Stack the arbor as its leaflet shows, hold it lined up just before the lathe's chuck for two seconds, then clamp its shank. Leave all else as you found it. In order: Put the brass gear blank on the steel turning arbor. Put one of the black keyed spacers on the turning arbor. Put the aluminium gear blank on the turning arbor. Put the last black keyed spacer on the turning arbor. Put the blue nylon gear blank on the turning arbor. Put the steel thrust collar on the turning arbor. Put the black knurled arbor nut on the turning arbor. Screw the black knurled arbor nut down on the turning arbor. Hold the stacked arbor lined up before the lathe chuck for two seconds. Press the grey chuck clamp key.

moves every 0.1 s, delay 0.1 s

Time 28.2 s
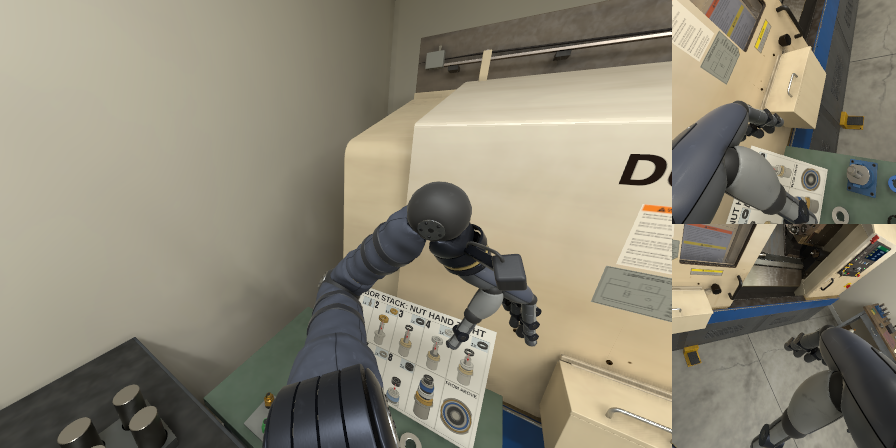C520 R581480236500600500600500509096t515488623i521606624m504606625r487607622l472604602e536485176 L558571320500600500401500489096t515512623i521394624m504394625r487393622l472396602e501580363 E585520

L500500500 B499500578
B499500575
B500500570
B500500565
B500500559
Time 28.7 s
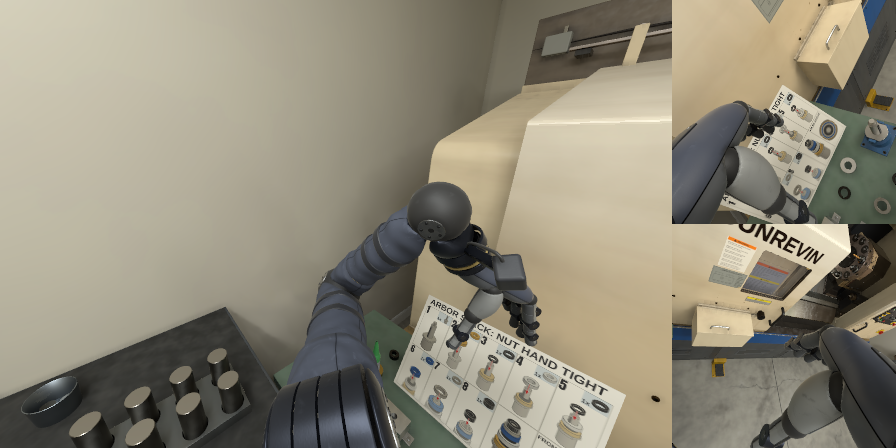C520 R581480236500600500600500509096t515488623i521606624m504606625r487607622l472604602e536485176 L558571320500600500401500489096t515512623i521394624m504394625r487393622l472396602e502581363 E585520

B500500553
B500500546
B500500539
R500499498 L501499498 B500500531
B500500522
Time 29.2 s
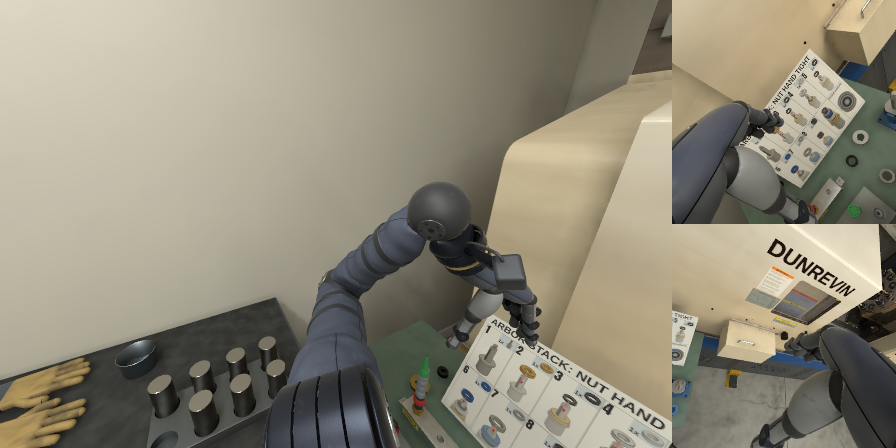C520 R581480236500600500600500509096t515488623i521606624m504606625r487607622l472604602e536485176 L558571320500600500401500489096t515512623i521394624m504394625r487393622l472396602e502581363 E585520

R500500498 L501500499500501500500 B500500513
B500500506
L501500499
hold
hold
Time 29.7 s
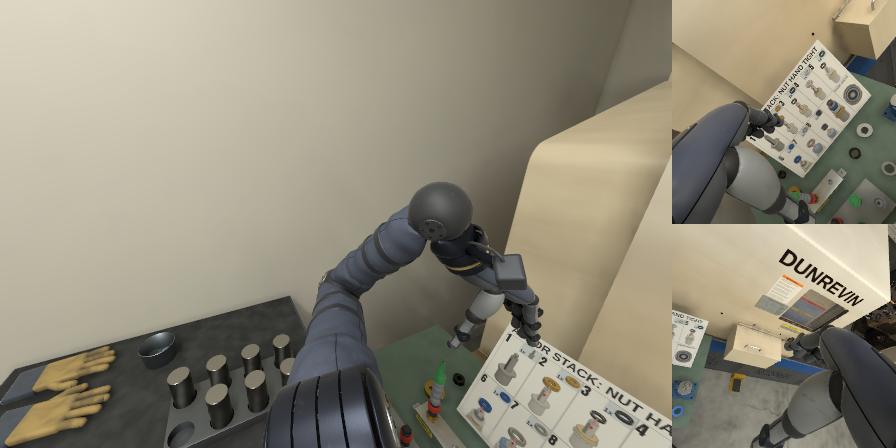C520 R581480235500600500600500509096t515488623i521606624m504606625r487607622l472604602e536485176 L558571320500600500400500490096t515512623i521394624m504394625r487393622l472396602e501580363 E585520

hold
E493503
E472513
E440528
E406545
E378558
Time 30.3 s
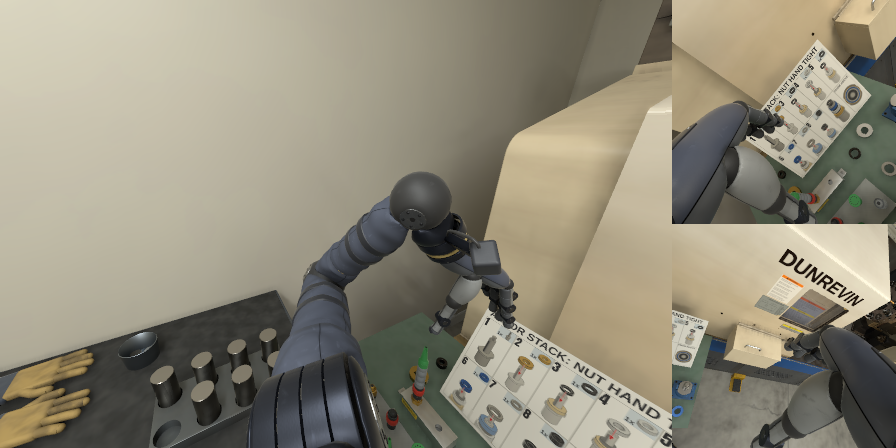C523 R579479243500600500598500519096t515488623i521606624m504606625r487607622l472604602e541484180 L549570325500600500402500480096t515512623i521394624m504394625r487393622l472396602e488579363 E579523

E361567
E356569
E364565
E384555
E416540
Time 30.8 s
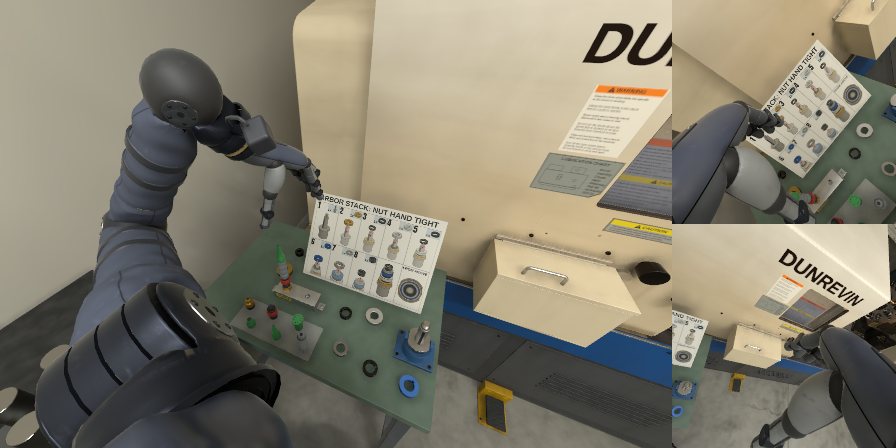C542 R549471292500600500563500578096t515488623i521606624m504606625r487607622l472604602e561476219 L473562335500600500438500422096t515512623i521394624m504394625r487393622l472396602e403571324 E539542

E451523
hold
hold
hold
hold
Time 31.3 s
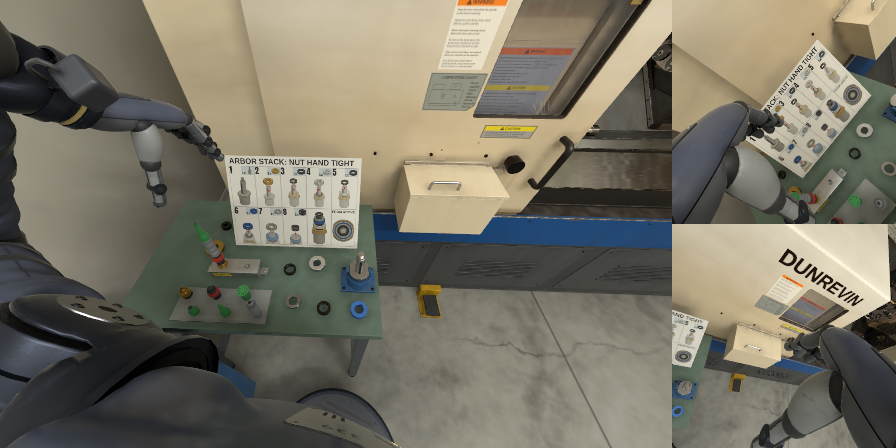C550 R529468305500600500537500593096t515488623i521606624m504606625r487607622l472604602e561473239 L443559324500600500463500407096t515512623i521394624m504394625r487393622l472396602e379568293 E522550

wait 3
R499501501500499501500
R496503503500498502500
R493505505500496504500
R488507508499494506500
R484510510499492508500
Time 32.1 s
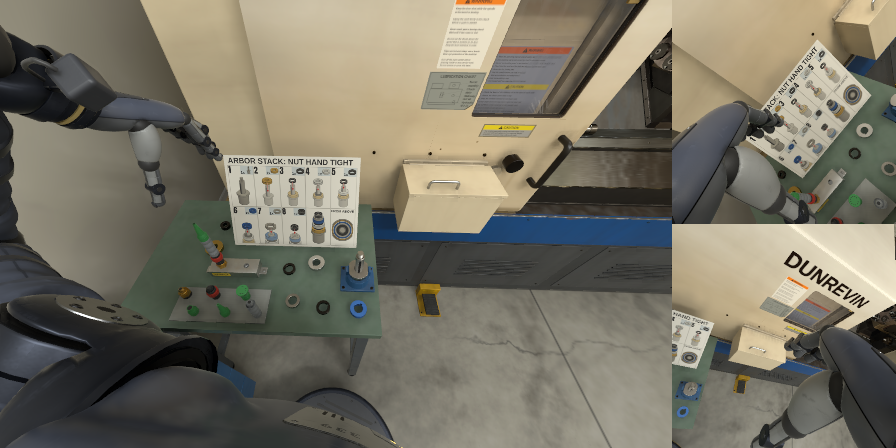C550 R527470307497600500534501594096t515488623i521606624m504606625r487607622l472604602e562474240 L443559324500600500464500407096t515512623i521394624m504394625r487393622l472396602e379568293 E522550

R480512511499491510500
R476513511498490513500e509505510
R472513510498488516500e510506511
R468512508497487518500e514508514
R464510504496487521500e516510517
